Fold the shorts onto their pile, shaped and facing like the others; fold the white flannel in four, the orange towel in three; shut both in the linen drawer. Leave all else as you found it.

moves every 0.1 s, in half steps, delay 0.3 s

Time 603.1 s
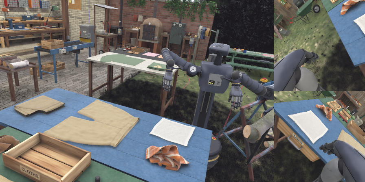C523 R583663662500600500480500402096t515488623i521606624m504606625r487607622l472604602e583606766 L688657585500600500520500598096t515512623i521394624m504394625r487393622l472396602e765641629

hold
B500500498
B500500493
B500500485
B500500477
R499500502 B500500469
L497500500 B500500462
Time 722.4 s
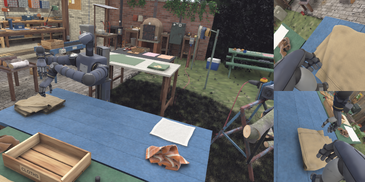C523 R308660676500600499545499411042t515518624i521575626m504575625r488576622l472577609e273654761 L336678614510598514567483572043t515482624i521424625m504425625r488425622l472422609e423635594

L503546482503484495500
L497548476
L496546475
L496540478
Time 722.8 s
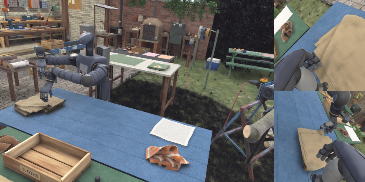C523 R308660676500600499545500411042t515518624i521575626m504575625r488576622l472577609e273654761 L338688612511597520549477584043t515482624i521424625m504425625r488425622l472422609e420637594

L497532483
L496522488
L497512493
hold
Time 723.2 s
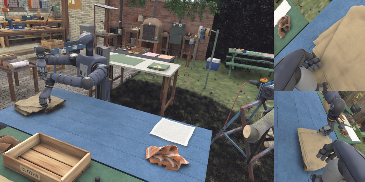C523 R308660676500600499545500411042t515518624i521575626m504575625r488576622l472577609e273654761 L337696608512597521546475585043t515482624i521424625m504425625r488425622l472422609e420642594

hold
hold
Li500499501
L500502500
L500504500i501498501
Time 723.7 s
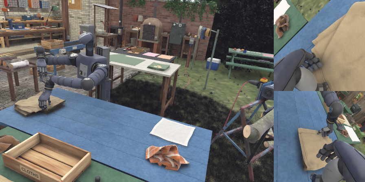C523 R308660676500600499545499411042t515518624i521575626m504575625r488576622l472577609e273654761 L336700606512597521546476585042t515482624i521426625m504425625r488425622l472422609e420644594

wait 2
L500502500i500498500
hold
L500504500
Li500497500
hold
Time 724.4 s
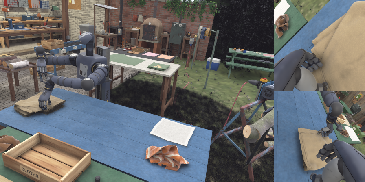C523 R308660676500600499545499411042t515518624i521575626m504575625r488576622l472577609e273654761 L336701606512597521546476585042t515482624i522426626m504425625r488425622l472422609e420644594

L500502500
hold
L500504500
Li499497500
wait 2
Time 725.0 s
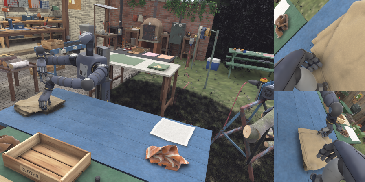C523 R308660676500600499545499411042t515518624i521575626m504575625r488576622l472577609e273654761 L336701606512597521546476585042t515482624i521425625m504425625r488425622l472422609e420645594

L500484500
L500466500
L500450500i501499500
R502500501 L502440501499502502500i501502500
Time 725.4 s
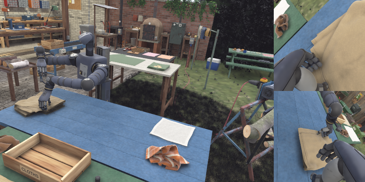C523 R308660676500600499545499411042t515518624i521575626m504575625r488576622l472577609e273654761 L336702606512597521546476585043t515482624i520424625m504425625r488425622l472422609e420645594

L505432503495510504500
L511430505491518506500i500502500
L522432510489524509500e537468496
L535434517490528510500e548470497
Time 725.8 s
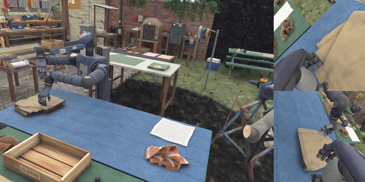C523 R308660676500600499545500411042t515518624i521575626m504575625r488576622l472577609e273654761 L336692606511597521547476585044t515482624i521423625m504425625r488425622l472422609e421641594

L547438523490528510500e561478496
L555442529488528511500e566478500
L560448530489526509500
L560456530492522509500
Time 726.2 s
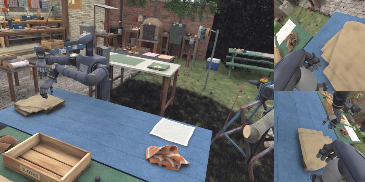C523 R308661676500600499545499411042t515518624i521575626m504575625r488576622l472577609e273654761 L341677608508599512562486577043t515482624i521424625m504425625r488425622l472422609e428634593

L551468525494518505500
L540478520495514504500
L522488510498508503500
hold
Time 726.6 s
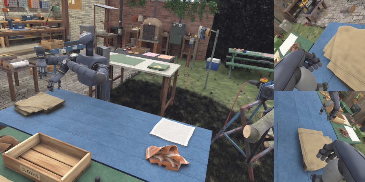C523 R308660676500600499545499411042t515518624i521575626m504575625r488576622l472577609e273654761 L354665615501600501577498564043t515482624i521425625m504425625r488425622l472422609e443631594

L500500500501500498500
hold
hold
B500500495
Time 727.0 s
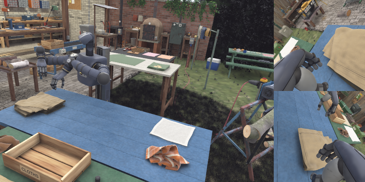C523 R308660676500600499545499411042t515518624i521575626m504575625r488576622l472577609e273654761 L358663616499600500580501560043t515482624i521425625m504425625r488425622l472422609e449631594

B500500487
B500500476
R498500503 B500500466
L496500502 B500500457
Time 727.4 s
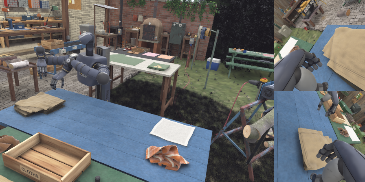C523 R308660677500600499544500410042t515518624i521575626m504575625r488576622l472577609e273654761 L357663617500600500581500559043t515482624i521425625m504425625r488425622l472422609e449630594

B500500450
B500500443
R499500502 B500500436
L500500503500502500500 B500500430
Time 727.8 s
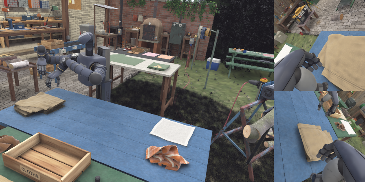C523 R303660688500600499534500406042t515518624i521575626m504575625r488576622l472577609e277654774 L345663623500600500587500550043t515482624i521425625m504425625r488425622l472422609e436630591

B500500425
B500500422
R502500501500502500500 L500500500 B500500420
B500500418
